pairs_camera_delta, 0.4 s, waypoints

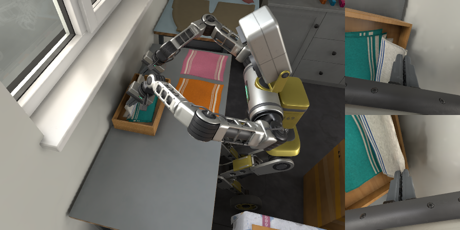R -150 -217 1173, -63 37 68, -75 -53 -40, 3. L -196 -53 1043, -63 37 68, -75 -53 -41, 2. Base. Camera 931, 0 -62 -78

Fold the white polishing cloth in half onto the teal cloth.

R: position x=+21 y=+17 z=+14 rotation rx=-0.4 ry=+2.2 rz=-1.8 grip=-3 | L: position x=+22 y=+18 z=+14 rotation rx=-0.4 ry=+2.2 rz=-1.7 grip=-2 | base forward=+0 left=+0 turn_left=+0.0
